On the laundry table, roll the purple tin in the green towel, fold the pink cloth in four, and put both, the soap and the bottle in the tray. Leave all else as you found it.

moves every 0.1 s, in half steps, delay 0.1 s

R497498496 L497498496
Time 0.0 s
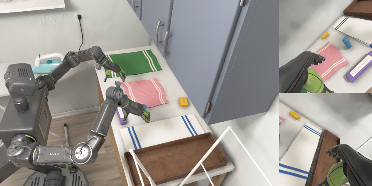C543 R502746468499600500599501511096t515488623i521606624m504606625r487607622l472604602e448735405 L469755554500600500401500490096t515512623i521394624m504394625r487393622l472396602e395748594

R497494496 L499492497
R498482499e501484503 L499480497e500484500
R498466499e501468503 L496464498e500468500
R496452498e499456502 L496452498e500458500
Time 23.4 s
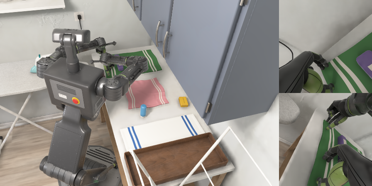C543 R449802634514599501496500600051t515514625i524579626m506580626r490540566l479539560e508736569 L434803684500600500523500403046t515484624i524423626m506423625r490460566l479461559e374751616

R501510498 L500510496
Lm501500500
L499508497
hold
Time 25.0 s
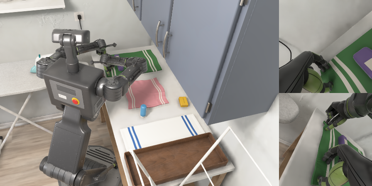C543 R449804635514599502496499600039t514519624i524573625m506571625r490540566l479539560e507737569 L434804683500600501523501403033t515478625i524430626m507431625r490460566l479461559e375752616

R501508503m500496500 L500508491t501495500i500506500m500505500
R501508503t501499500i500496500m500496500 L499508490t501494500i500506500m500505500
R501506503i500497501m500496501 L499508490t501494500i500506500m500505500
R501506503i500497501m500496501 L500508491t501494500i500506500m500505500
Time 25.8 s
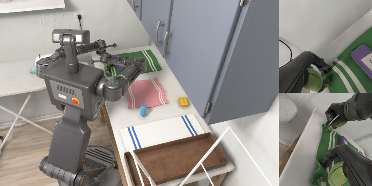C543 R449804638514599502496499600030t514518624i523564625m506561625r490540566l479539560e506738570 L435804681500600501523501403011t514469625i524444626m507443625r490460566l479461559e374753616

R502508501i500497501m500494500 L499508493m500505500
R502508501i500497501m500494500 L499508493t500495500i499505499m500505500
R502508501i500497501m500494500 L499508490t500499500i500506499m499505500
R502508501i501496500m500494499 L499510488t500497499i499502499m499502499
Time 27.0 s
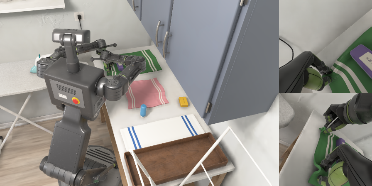C543 R449801640514599501496499600014t515520624i524549625m506547625r490540566l479539560e506736570 L435802679500600500523500403000t515465625i524450626m506450625r490460561l479461555e373752616

Rt504540484i494483491m497483489l501500497 Lr500499497l500499498
Rr500500497l501500497 Ll500499498
Rr500500497
Rt504535485i494484492r500500497l500500498 Lr500499499l500499499
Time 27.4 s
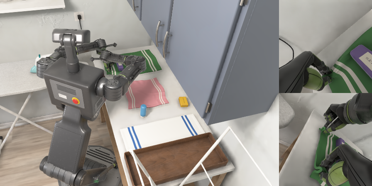C543 R449800640514599501496499600000t515530623i523546624m506545624r490540563l479539557e506736570 L435801678500600500523500403000t515465625i524450626m506450625r490459558l479460553e373752616

R495486497t504535484i494483491r500500497l500500498 L495484497l500499499
R485464494t504536484r500500497l500500498e489476508 L485462494r499499499
R470456488m497484489l500501498 L470456488r499499499l500499499
R454466484r500501498l500501498 L455466482
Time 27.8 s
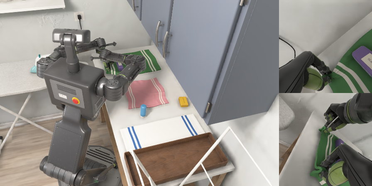C543 R448797639514599501496500600000t515531623i523546624m506545625r490540559l479539554e505734571 L434798678500600500523500403000t515465625i524450626m506450625r490458557l478459552e371751617

R444480481l500501498 L444480481r500499499
R442482482r499501498 L442484482
R449484486r499501499l500501499 L448486483
R457486486 L457486483r500499500e457492495
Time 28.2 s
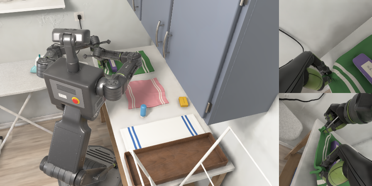C543 R436792636514599501496500600000t515531624i523547624m506545625r490541557l479540552e498731574 L422793675500600501523501403000t515465625i524450626m506450625r490458556l478458551e359750616

R472490489r500502499l500501499 L473488488e471488498
L488492493e491496500
R499496497e497508501 Le502500501
hold
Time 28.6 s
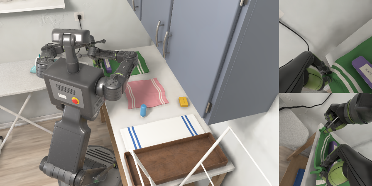C543 R429790634514599501496500600000t515531624i523547624m506545625r490542556l478542551e494731575 L415791673500600501523501403000t515465625i524450626m506450625r490457556l478458551e352748615

hold
hold
hold
R513496500497500510500 L515496501
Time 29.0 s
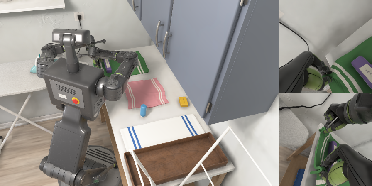C543 R430790634514599501496500600000t515531624i523547624m506545625r490543556l478542551e494732575 L416791673500600500523500403000t515465625i524450626m506450625r490457556l478458551e352748615

R528494504494500519500 L531494505
R540494506492500527500 L545492506
R546494507491500534500 L550492509
R550496509492500536500 L547494510
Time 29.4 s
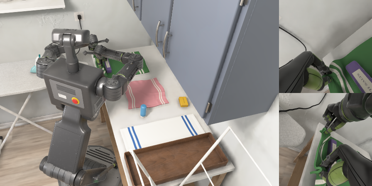C543 R435790636498600496496504600000t515531624i523546624m506545625r490543556l478542551e501734572 L423790675500600500523500403000t515465625i524450626m506450625r490457556l478458551e357748616

R553498511493500535500 L545494509
R555498512493500535500 L543496509
R553500511491500534500 L541498508502500501500
R550504509490500535500 L539498508
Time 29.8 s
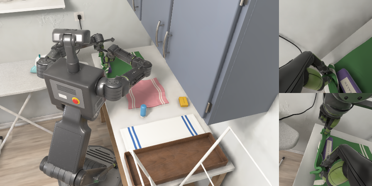C543 R446789639472595490494509599000t516531624i523546624m506545625r490543556l478542551e515740565 L432790677500600500523500403000t515465625i524450626m506450625r490457556l478458551e368748618

R544504508492500536500 L539498508
R539504508493500535500 L537498507
R534506505491500534500 L533500506
R529514505491500534500 L531502505
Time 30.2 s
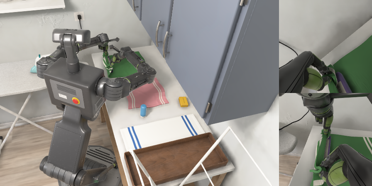C543 R454790641448584484491514599000t516531624i523546624m506545625r490543556l478542551e521747558 L441790679499600500523500403000t515465625i524450626m506450625r490457556l478458551e377747617

R525524504492500532500 L528502506
R515524501496500525500 L525504504
R507520499498500517500e490522497 L521504502
R504512497498500508500 L512502499
